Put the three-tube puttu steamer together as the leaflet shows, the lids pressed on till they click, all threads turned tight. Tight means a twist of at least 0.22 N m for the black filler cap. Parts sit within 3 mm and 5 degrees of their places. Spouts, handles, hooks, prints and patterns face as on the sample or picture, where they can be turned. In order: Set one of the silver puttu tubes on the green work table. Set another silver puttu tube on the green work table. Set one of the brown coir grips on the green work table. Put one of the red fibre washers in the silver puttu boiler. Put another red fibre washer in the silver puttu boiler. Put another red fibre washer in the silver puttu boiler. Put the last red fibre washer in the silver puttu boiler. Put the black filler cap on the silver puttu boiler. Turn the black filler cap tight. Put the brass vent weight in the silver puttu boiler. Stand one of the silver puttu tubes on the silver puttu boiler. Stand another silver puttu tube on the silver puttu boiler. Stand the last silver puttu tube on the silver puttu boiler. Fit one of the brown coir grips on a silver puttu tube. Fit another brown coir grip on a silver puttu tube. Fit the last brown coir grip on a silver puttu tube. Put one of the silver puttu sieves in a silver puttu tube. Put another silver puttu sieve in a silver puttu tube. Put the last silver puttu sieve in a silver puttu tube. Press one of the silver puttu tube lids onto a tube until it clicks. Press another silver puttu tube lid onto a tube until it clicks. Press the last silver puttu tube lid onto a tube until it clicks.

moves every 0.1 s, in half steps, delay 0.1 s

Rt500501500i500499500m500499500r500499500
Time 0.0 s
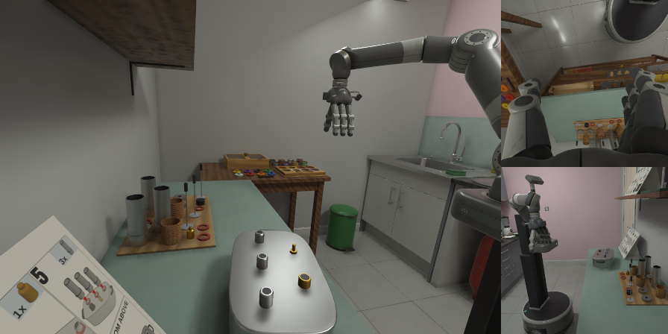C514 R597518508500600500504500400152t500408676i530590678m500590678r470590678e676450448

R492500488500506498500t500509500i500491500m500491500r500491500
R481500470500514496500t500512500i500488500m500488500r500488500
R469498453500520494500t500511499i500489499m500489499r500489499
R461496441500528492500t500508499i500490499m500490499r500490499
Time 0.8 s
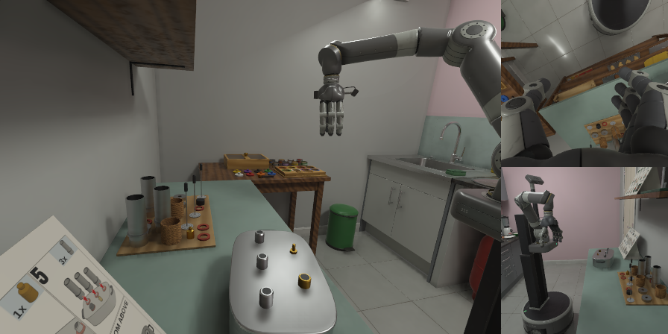C514 R585516490508600498472500404118t500425676i530566678m500566678r470566678e666447443

R461498443496532492500t500508499i500488500m500488500r500488500e462504495
R463498441496534492500t500509499i500488500m500488500r500488500e464504495
R465498443496534492500t500510499i500488500m500488500r500488500e466504497
R465500447494534492500t500510500i500488500m500488500r500488500
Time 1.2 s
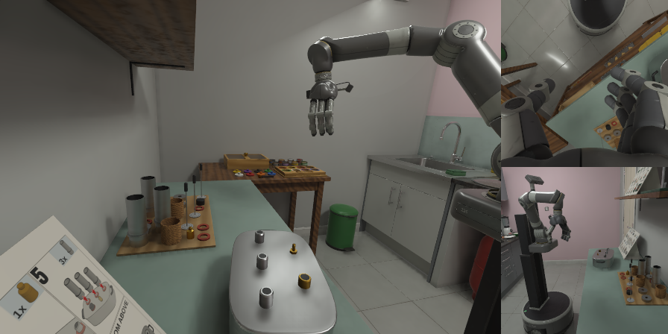C514 R576516476514599492448500415094t500434676i530552678m500552678r470552678e658447442

R467502447494534492500t500511500i500495500m500495500r500495500
R467502447494532494500t500511500i500495500m500495500r500495500
R467502447492532494500t500511500
R469504449492534494500t500511500
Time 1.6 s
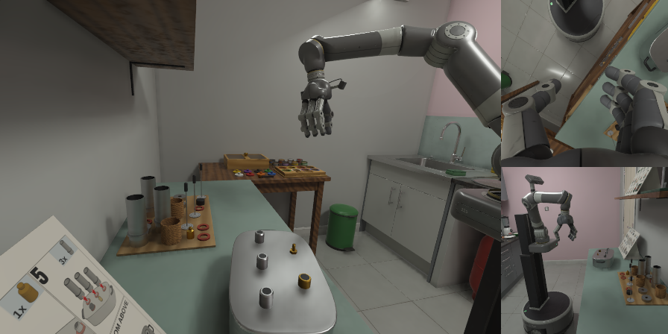C514 R568516464516597484428500431074t500446676i530544678m500544678r470544678e651448441

R469506449492534494500t500510499i500494499m500494499r500494499
R469504447492534496500t500503500i500499500m500499500r500499500e486510506
R469504449492534496500t500508500i500496500m500496500r500496500
R471506451490534496500t500501500i500502500m500502500r500502500
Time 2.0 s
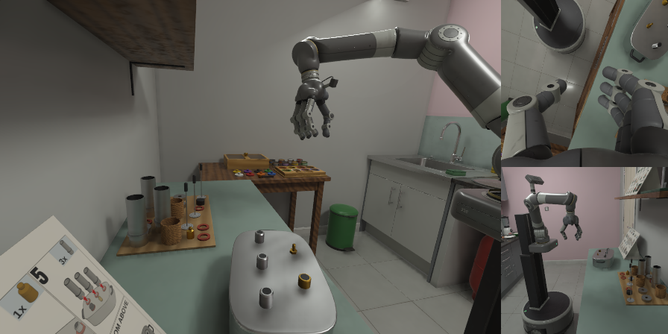C514 R561517452515595474412501453062t500455675i530540678m500540678r470540678e646450442

R471506449490534498500i500502500m500502500r500502500
R471506447490534498500
R471506449490534498500t500499500
R469508449490534500500
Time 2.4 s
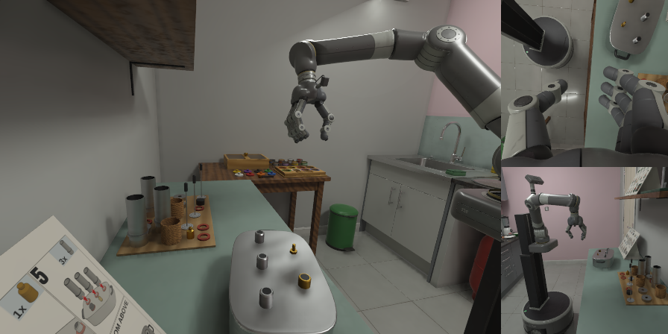C514 R554519440509593464403501477062t500456675i530541678m500541678r470541678e644451442

R471506447490534500500
R471506447490534500500e510494498
R469506447490534502500e512492498
R469508447490534502500e514490492
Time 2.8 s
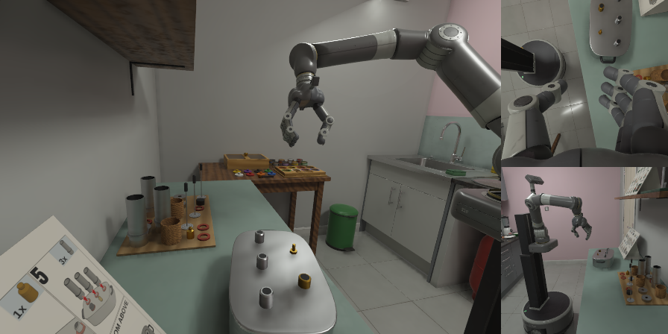C514 R547520428499590456400501504062t500456675i530541678m500541678r470541678e644450441

R471508447492534504500e514486486
R469506445492534504500
R469508443490534504500
R467510443490534504500
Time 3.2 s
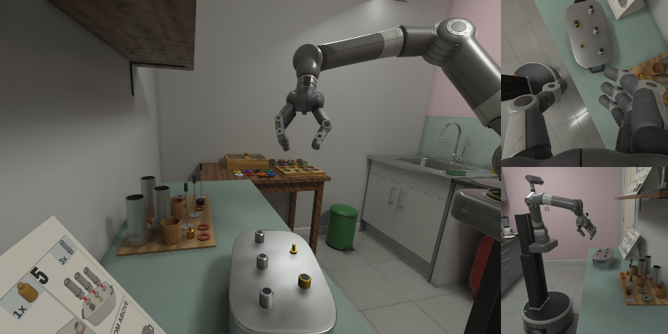C514 R540522416486587452404501529062t500456675i530541678m500541678r470541678e646447438

R467512441492536506500
R466514439492536508500
R468522437492534508500
R468532439492532506500
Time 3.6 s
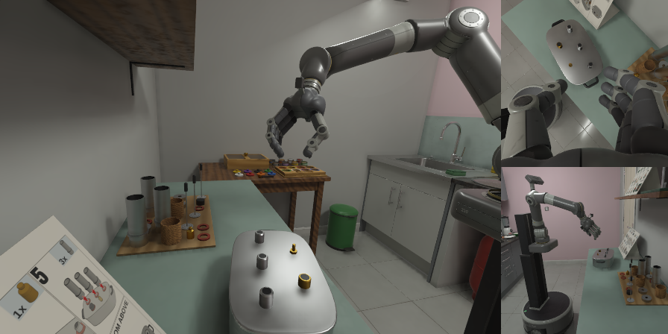C514 R532525402470583452416500554062t500456675i530541678m500541678r470541678e648443432

R475538447494530506500
R485540456496526506500
R493530474498518506500
R498514490
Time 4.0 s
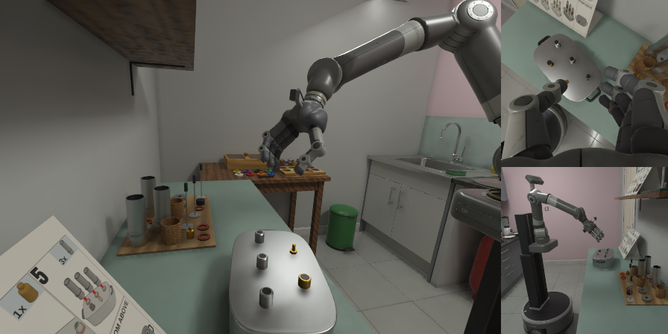C514 R527533391458579456429501570062t500456675i530541678m500541678r470541678e647440427

hold
hold
hold
B500500495
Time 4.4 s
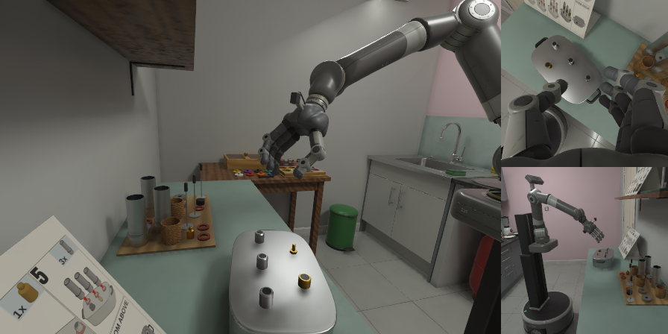C514 R527534391456579457430500572062t500456675i530541678m500541678r470541678e647440426

B500500486
B500500477
R500500502e502504510 B500500469
R500500502e503504510 B500500460
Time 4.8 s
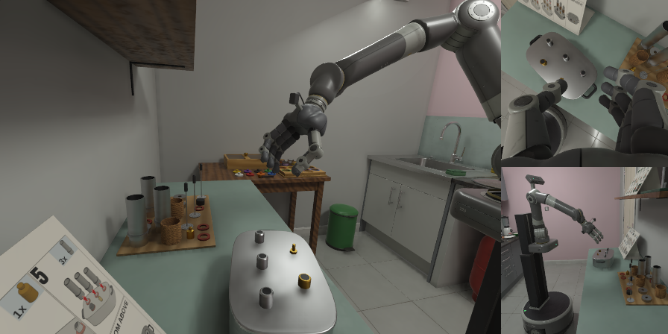C514 R527534399454579460434500575062t500456675i530541678m500541678r470541678e649440427

Re500502504 B500500452
R500500502 B500500446
B500500440
B500500435
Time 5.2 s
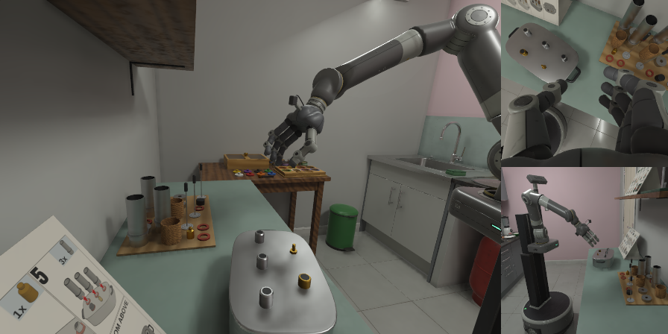C514 R531534424448579467446500584062t500456675i530541678m500541678r470541678e656440434

R502500501 B500500430
B500500426
B500500423
B500500421
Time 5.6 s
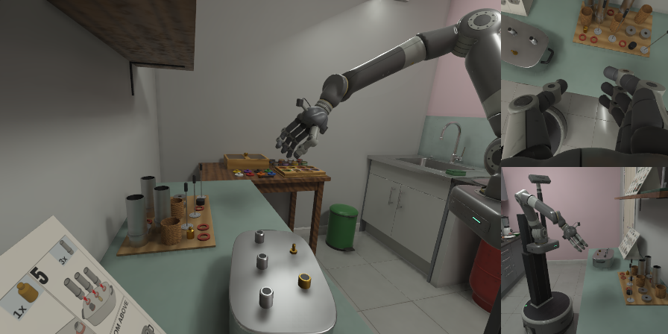C514 R544534458442579479466500594062t500456675i530541678m500541678r470541678e667440440

B500500420
B500500421
R500498500 B500500422
B500500424
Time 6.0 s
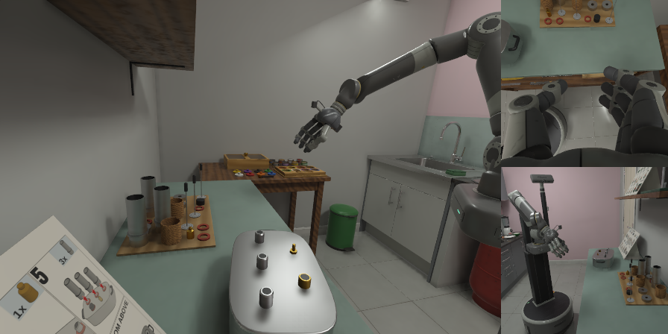C514 R566534492439579494490500599062t500456675i530541678m500541678r470541678e681440444

R500500500 B500500427
B500500432
B500500437
B500500443
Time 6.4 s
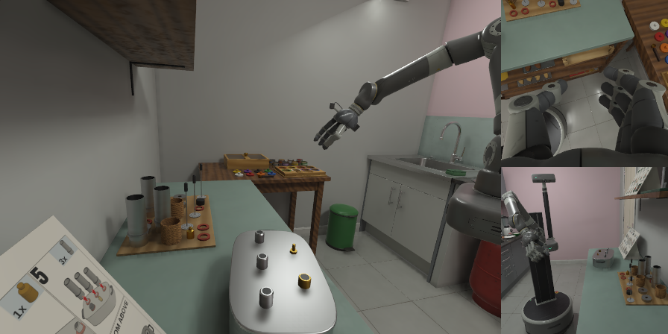C514 R593534516439579508512500599062t500456675i530541678m500541678r470541678e695440444

R498500499 B500500449
B500500456
B500500463
R498500499 B500500472
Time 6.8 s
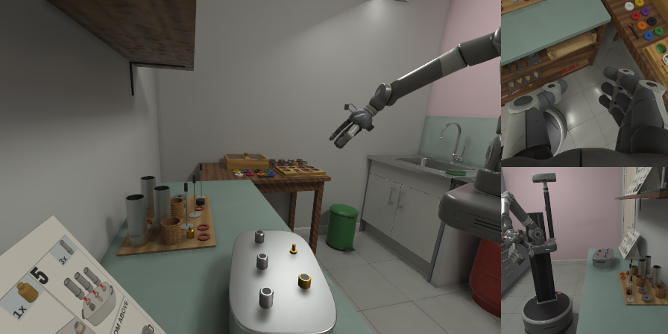C514 R614534529441579517527500596062t500456675i530541678m500541678r470541678e704440442

B500500481
B500500490
R496498498 B502500497
B509500500
